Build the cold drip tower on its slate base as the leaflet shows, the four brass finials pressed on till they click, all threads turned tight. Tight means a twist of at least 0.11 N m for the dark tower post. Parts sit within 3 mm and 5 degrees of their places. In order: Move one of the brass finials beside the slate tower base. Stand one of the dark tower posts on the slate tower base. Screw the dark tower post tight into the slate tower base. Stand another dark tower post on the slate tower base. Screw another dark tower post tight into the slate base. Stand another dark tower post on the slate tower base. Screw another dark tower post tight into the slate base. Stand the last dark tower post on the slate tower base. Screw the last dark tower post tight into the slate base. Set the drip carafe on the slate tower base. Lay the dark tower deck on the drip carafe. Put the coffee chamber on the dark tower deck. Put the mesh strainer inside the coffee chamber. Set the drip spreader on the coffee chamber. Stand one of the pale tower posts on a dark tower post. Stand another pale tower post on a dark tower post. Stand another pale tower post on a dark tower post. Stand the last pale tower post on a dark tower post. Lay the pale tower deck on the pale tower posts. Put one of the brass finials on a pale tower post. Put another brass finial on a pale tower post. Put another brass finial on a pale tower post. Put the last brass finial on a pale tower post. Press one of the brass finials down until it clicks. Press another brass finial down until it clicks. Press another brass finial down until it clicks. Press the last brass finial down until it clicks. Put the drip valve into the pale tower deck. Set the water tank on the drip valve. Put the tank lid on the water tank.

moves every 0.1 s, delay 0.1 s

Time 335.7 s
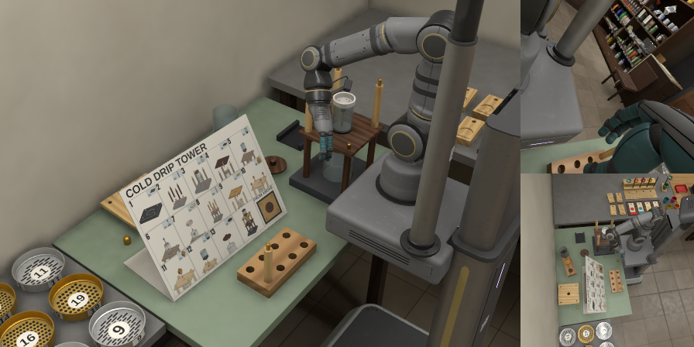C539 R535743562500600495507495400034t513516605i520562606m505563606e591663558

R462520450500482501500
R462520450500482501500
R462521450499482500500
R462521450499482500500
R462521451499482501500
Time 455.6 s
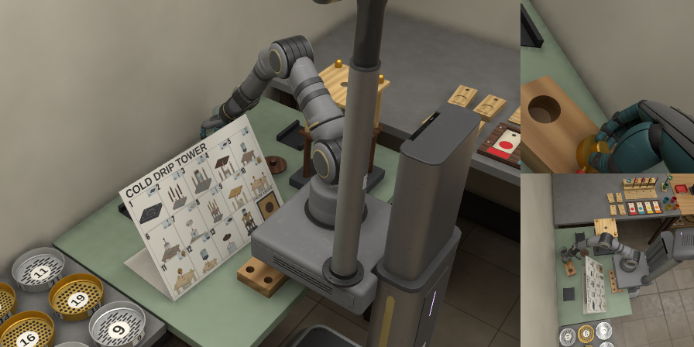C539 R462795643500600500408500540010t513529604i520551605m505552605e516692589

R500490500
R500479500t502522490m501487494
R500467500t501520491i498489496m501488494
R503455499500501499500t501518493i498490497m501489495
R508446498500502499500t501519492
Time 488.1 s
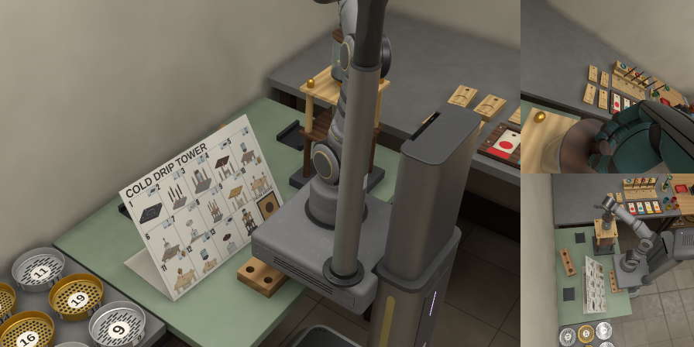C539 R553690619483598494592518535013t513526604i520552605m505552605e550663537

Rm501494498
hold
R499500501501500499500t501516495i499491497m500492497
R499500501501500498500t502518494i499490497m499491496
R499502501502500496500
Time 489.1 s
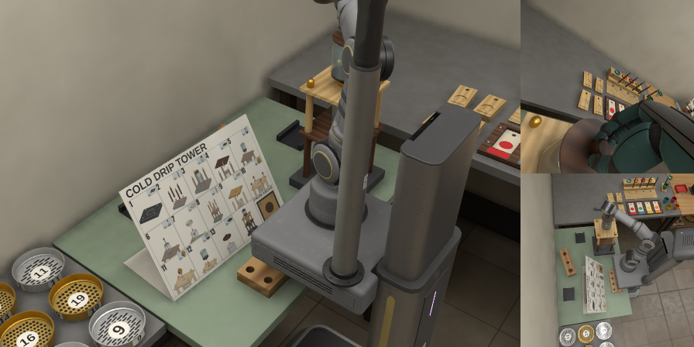C539 R553692619491600498593509536013t513526604i520552605m505551605e551663534

R499507501m501494498
Rt501511497i499494498
Rt501514496i499492498m500493497
Rt501517494i499491497m500492496
hold
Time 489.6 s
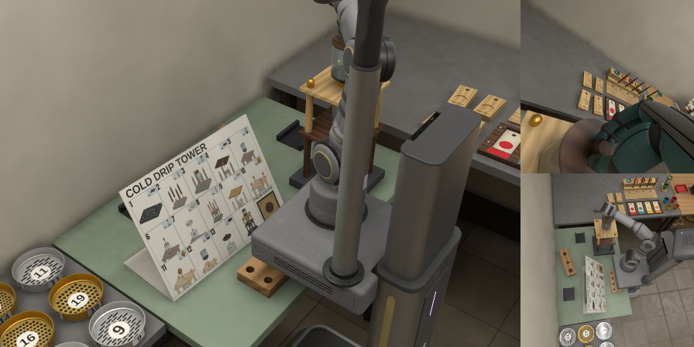C539 R553694619492600498593508536014t513525604i520552605m506552605e551663534

Rt501515495i498492497
Rt501508498i499496499m499496499
Rt500499500i499500500m499500500
Ri500501500m500501500
Rt500498500i500502500m500502500
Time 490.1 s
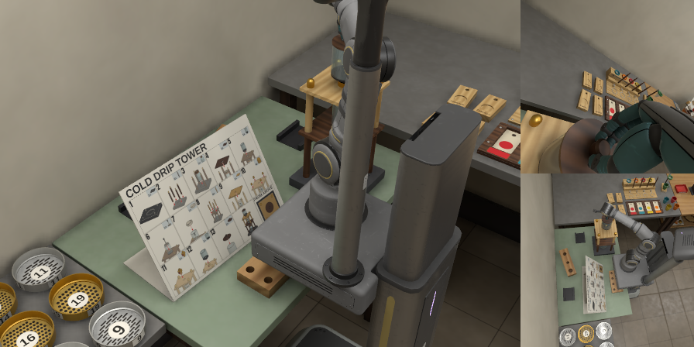C539 R553694619492600498593508536014t513525604i520552605m505552605e551663534

Rt500498500i500502500m500502500
Rt500498500i500503500m500503500
Rt500492500i500508500m500510500
Rt500487500i500514500m500514500
Rt500487500i500514500m500514500
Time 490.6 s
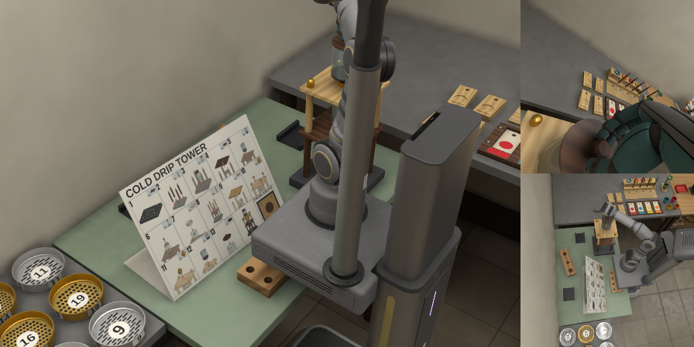C539 R553694619492600498593508536027t513519604i520558605m505559605e551663534

hold
hold
hold
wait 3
R500499501
R500496501
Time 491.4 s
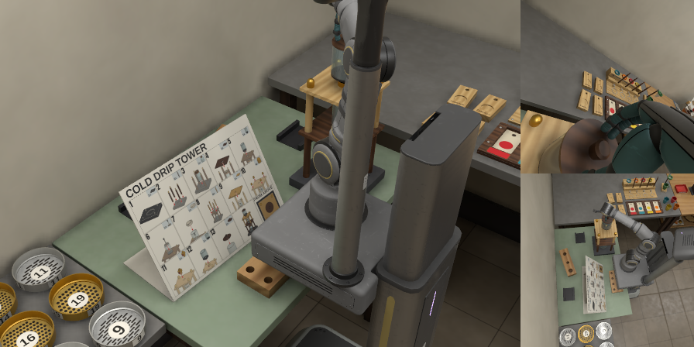C539 R553694619492600498593508536050t513508604i520570605m505571605e551663534

R500490501
R501482501
R505473501
R515470501
R530475501
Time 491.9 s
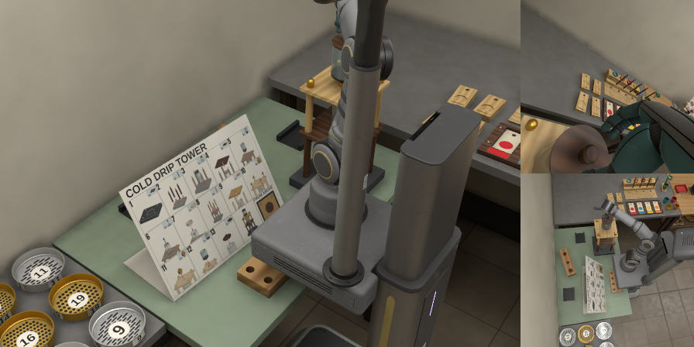C539 R555687619492600499593508536050t513508604i520570605m505571605e551663535

R544481501
R555485501
R558487502
R556488502
R546490501
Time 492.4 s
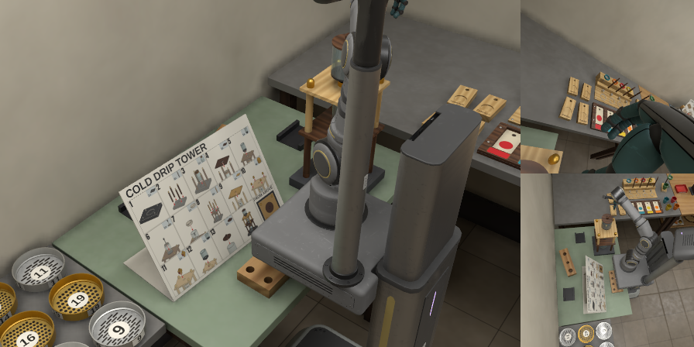C539 R575679619492600498593508536050t513508604i520570605m505571605e550663537

R533493501
R520496501
hold
R502499501
hold
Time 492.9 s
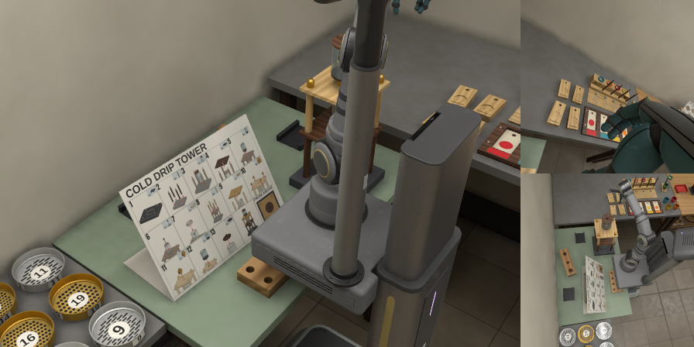C539 R587677620492600498593508536050t513508604i520570605m505571605e549663541

hold
hold
hold
hold
hold
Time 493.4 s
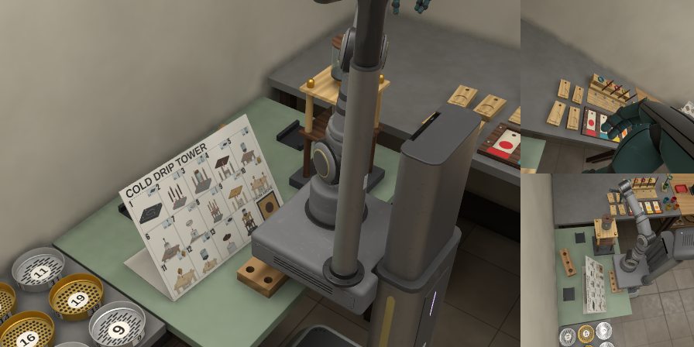C539 R587677620492600498593508536050t513508604i520570605m505571605e549663540

hold
hold
hold
hold
hold
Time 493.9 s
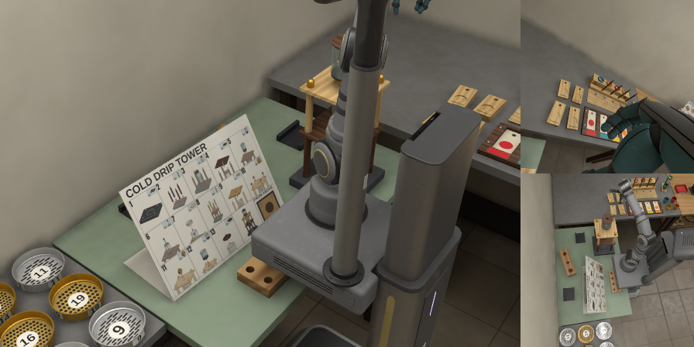C539 R587677620492600498593508536050t513508604i520570605m505571605e549663540

done
